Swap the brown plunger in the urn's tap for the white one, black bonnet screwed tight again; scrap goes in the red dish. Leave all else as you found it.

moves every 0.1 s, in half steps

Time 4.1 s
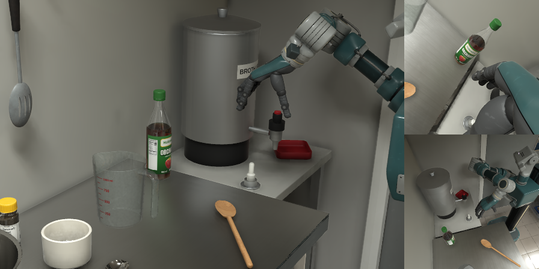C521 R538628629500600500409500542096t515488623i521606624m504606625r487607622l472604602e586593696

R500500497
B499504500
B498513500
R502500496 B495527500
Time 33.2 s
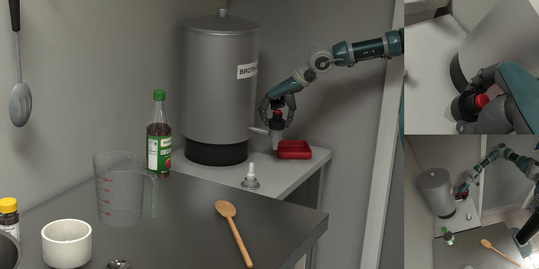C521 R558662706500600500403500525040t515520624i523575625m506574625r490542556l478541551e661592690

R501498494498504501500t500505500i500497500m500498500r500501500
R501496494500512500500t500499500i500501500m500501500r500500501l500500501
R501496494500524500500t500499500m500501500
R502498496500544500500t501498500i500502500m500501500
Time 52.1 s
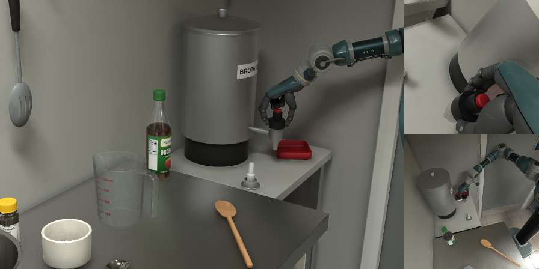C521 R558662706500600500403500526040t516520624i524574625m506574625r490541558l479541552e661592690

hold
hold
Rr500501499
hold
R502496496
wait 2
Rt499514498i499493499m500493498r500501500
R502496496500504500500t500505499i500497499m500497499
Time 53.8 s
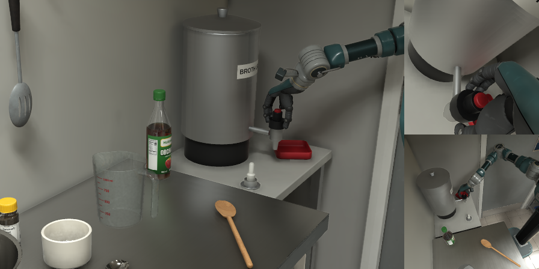C521 R558662706500600499451501587051t516515624i524580625m506580626r490542556l478542551e652591692

R499498496502618499500r500499504l500498505
R499498496500620497500r500499507l500499504
R502500496499614498500l500499503
R501500494499578498500r500500504l500500502
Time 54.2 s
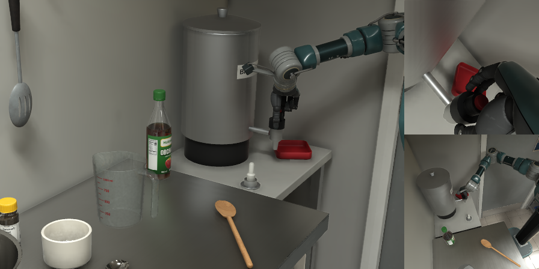C521 R558662706499600500529500596051t516514624i524580625m506580626r490540563l478540556e631592694

hold
Ri499500500r500500502l500500502
hold
Rl501500502
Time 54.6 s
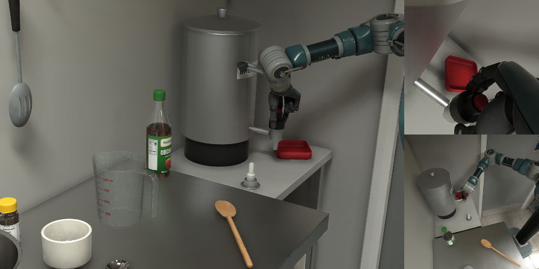C521 R558662706500600500543500590051t516514624i524580625m506580626r490540566l478539558e627592693

Rt499505500i500495500m500494499
R500498497500498500500t499511500i500489500m500489499
R502498499500492500500t500503500i500499500m500498500
R503498498500484500500t501507499i500498499m500498499r500500498l500500499
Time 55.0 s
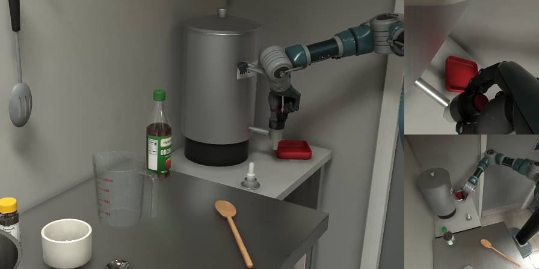C521 R558662706500600500541500591042t515518625i524575626m506574625r490540566l479540559e628592693

R502498496500462500500t501514497i499495499m500496498r500500497l500500497
R500498497500426500500t500517497i499493499m500493498e564488504
R502498499501396502500t500517497i499491499m500492498r500500497l501500498
R502496499501382502500m500491498r500500497l501501498
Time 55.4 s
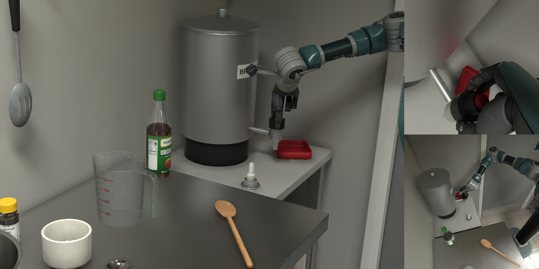C521 R558662706501600499506501600040t516520624i523576625m506575625r490540563l479540557e639591694

R500498497501384502500l501501498
R500498497501390502500t499516496r500500497l500500498
R501498494501396502500l500500498
R501498494500408500500m501492498r500501497l500500498
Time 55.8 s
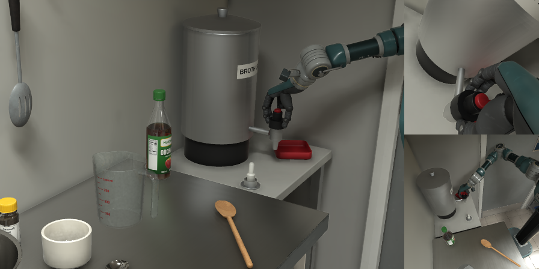C521 R558662706501600500427500569040t516521624i523576625m505574625r490540559l479540554e657591691

R501498494498420501500
R499498496498430501500t500515497i499490498l500501498
R500496497500452503500r499501498
hold
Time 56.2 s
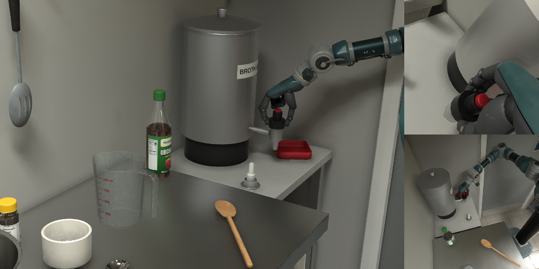C521 R558662706500600500404500527040t514520624i524575625m506575625r490541557l479541551e661591690

R501498494500494500500
hold
hold
R502498496500502500500t501510499i499495500m500495499r500501500
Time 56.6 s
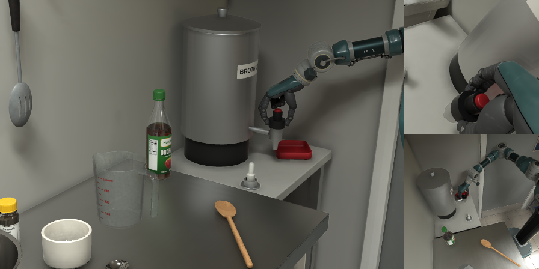C521 R558662706500600500403500525040t514520624i524575625m506575625r490542556l478541551e661591690

R500498497500506500500t501502500i500499500m500499500r500501500
R500498497500514500500t501499500i500501500m500501500r500499500
R502498496500524500500t500499500i500502500m500502500r500499500
R502500496500544500500t500498500i500502500m500502500
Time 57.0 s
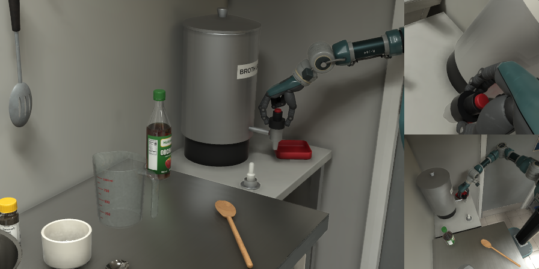C521 R558661706500600500406500533043t514518624i524577626m506576625r490541556l478541551e661591690

R502500496500564500500t500498500i500503500m500503500
R499498496500580500500t500497500i500503500m500503500
R500498497500590500500e453496514
R499498498500576500500t501498500i499500500r500499502l500498502
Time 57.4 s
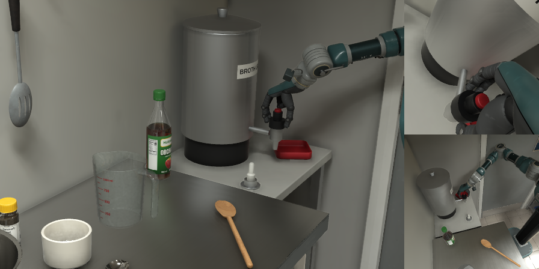C521 R558661706500600500428500570049t514516624i524580626m506579625r490541556l478541551e655591692

R499498498500542500500t501498500r500499506l500498505
Rr500499505l501498505
Rl501500503
Ri501500500r500500502l500500502
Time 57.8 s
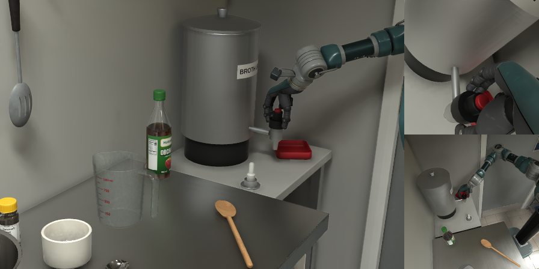C521 R558661706500600500449500586051t515514624i523580626m506580625r490540562l479539556e652591692

Rt500503500i501497500m500497500r500500504l500500504
R500498497500498500500t500509500i500492500m500491500r500500504
R500498497500494500500t500501500i500498500m500498500
R503498498500486500500t501507499i500497499m500498499r500501500l500500499
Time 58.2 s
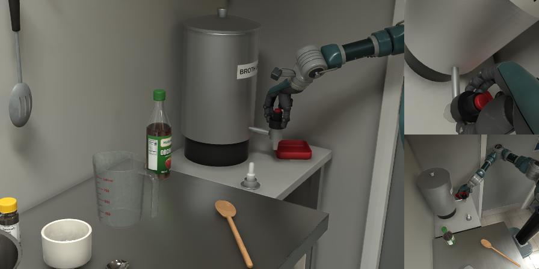C521 R558661706500600500448500585043t515518624i524576626m506575626r490540566l479539560e652591692

R503498498501476502500t501514498i499494499m500495498r500500497l501500497
R502498496501452502500t502523495i499489498m500490497
R502498496500428500500t501521495r500500497l501501497
R502498499500420500500t501522495i499486498m500488497r500500497
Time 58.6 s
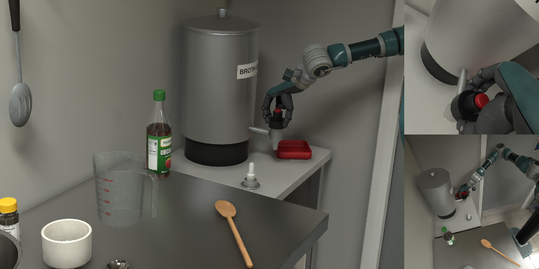C521 R558662706501600500424501565039t515521624i524576625m506575625r490540563l479539557e658591691

R502498499501422502500r500500497l501500498
R500494497501444502500t502521495r500500497l500500498
R500490497501472502500r500500497l500500498
R502490496
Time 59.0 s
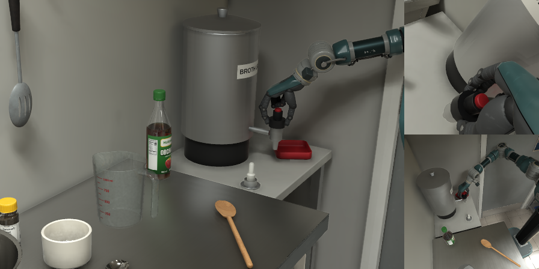C521 R558661706500600500405500531039t515521624i525575626m506574625r490540559l479540554e661591690

Rr500501498l500501498
hold
hold
R499484496r499501499l500501499
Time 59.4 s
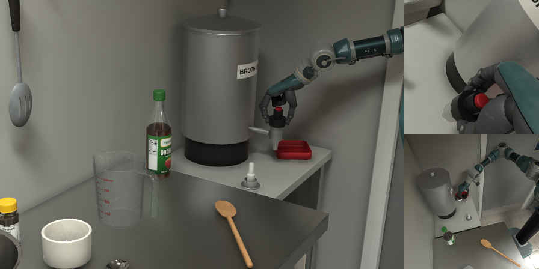C521 R558660706500600500405500531039t515521624i525575626m506574625r490541557l479541552e661591690

R499466496
R499446496
R498442491r500501499
R486460475
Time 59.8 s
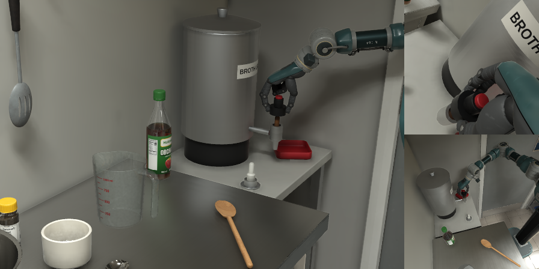C521 R558651706500600500405500531039t515521624i525575626m506574625r490542557l478542551e663590689

R471488459500502500500
R449520443
R436542436500504500500
R427558435499504498500
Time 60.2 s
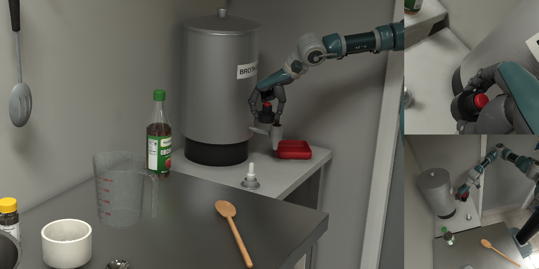C521 R547655695500600500406500533039t515521624i525575626m506574625r490542556l478542551e654590692

R425562439500504500500
R424566447500504500500e399502510
R426570453501504502500e396506502
R422570461501504502500e396514497
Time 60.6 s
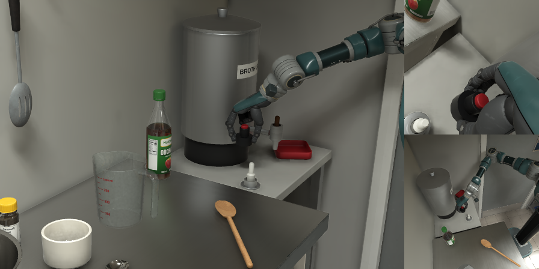C521 R533667686500600500406500535039t515521624i525575626m506574625r490542556l478542551e634592694

R425578465500504500500
R426578473500504500500
R436578479
R455570487501502502500
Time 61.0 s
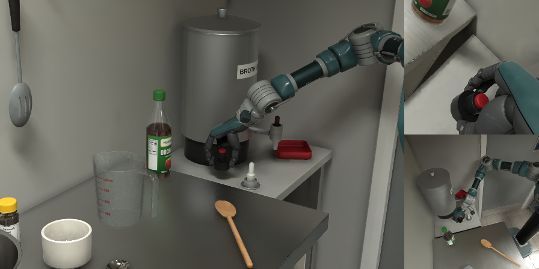C521 R517686680501600499407501537039t515521624i525575626m506574625r490542556l478542551e614599691

R477560493501502502500
R493544498
R499530498
R500514497
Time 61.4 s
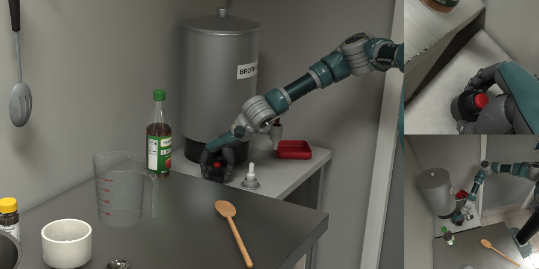C521 R515694679500600500407500538039t515521624i525575626m506574625r490542556l478542551e609605688

hold
hold
Rt503522494i497487497r500501500
hold
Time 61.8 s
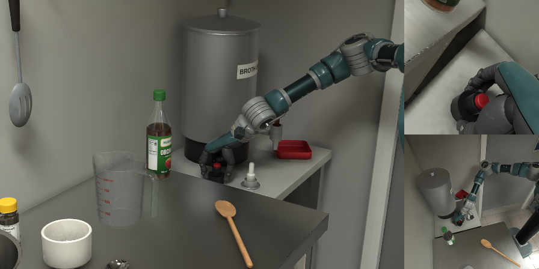C521 R515694679500600500407500538039t515520624i524575626m506574625r490543556l478542551e609606688

R502500499
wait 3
Rt501512498i499494499m500495499
Rt499500500i500499500m500499500
Rt500499500i500501500m500501500
Rt500499500i500502500m500502500
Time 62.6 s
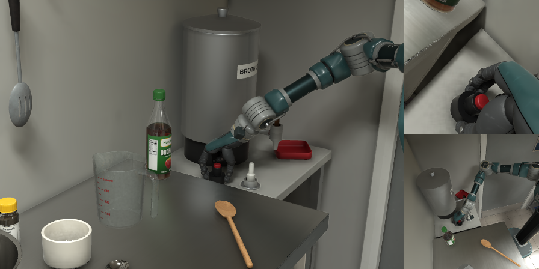C521 R515694679500600500407500538042t515519624i524575626m506574625r490543556l478542551e609606688

Rt500499500i500502500m500502500
Rt500498500i500503500m500503500
Rt500491500i500508500m500508500r500498503l500499501
Rt500489500i500510500m501511500r500497504l501498505
Rm501508500r500497504l500499504
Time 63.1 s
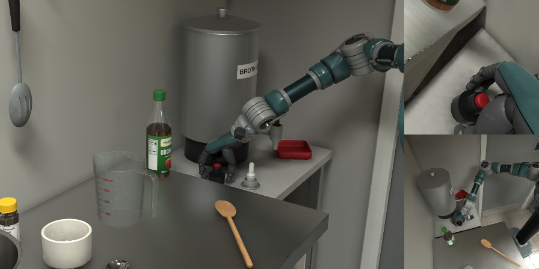C521 R515695680500600500407500538054t515513624i524582626m506581625r490542558l478541552e609606688

Rr500499505l500499502
Rr500500504l500500502
R502498499r500501503
Rr500500502
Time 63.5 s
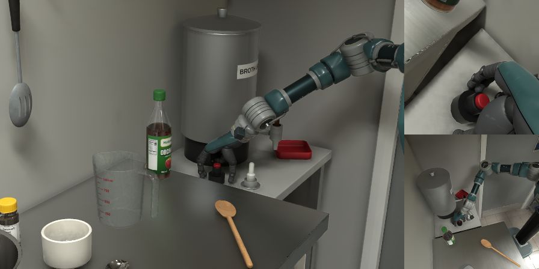C521 R515695680500600500407500538066t515506624i524587626m506587625r490540564l478540557e609606688

Rr500500502l500500502
R500492497
R500480497
R500462497l501500501
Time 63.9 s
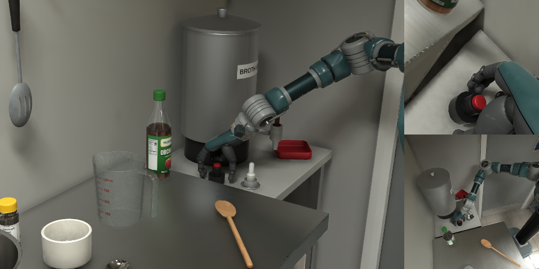C521 R515693680500600500407500538066t515506624i524587626m506587625r490540566l478540558e609605688

R502444496
R502436496
R502440496
R500456497
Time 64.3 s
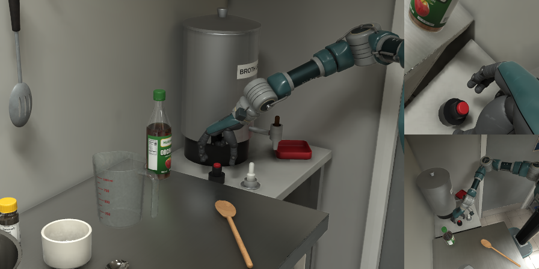C521 R515680680500600500407500538066t515506624i524587626m506587625r490540566l479540559e612599690

R500476497
hold
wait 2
Ri500501500m500499500
Rt500496501i498505501m499489498
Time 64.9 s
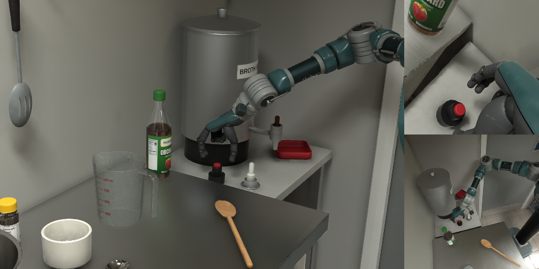C521 R515679680500600500407500538066t515506624i524588626m506587625r490540566l479540559e613598690

Rt500489500i495512500m498466480
Rt500485499i494515498m499461462
Rt500486498i494512497m501472458
Ri496506498
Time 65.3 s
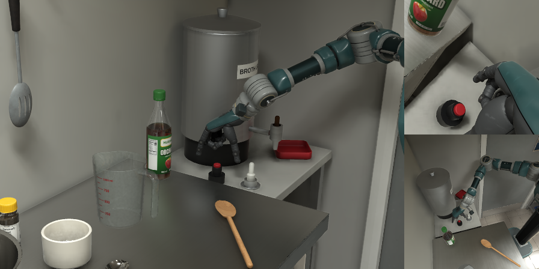C521 R515679680500600500407500538071t515489623i517605624m506544583r490540566l479540559e613598690

hold
Rm501499494
Rm500500496
hold
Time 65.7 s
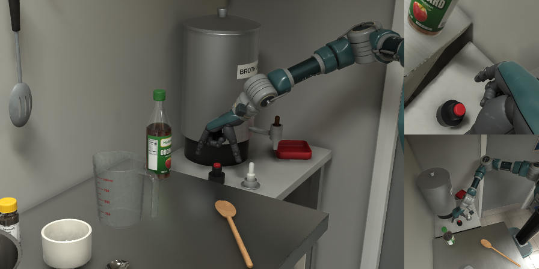C521 R515679680500600500407500538072t515487623i515606624m506543575r490540566l479540559e613598690

R505494496t500504501i500490502
R514476499500504500500t500509502i500484502
R532454503500506500500t500511501i500484501
R557436512500508500500t500513500i500488500
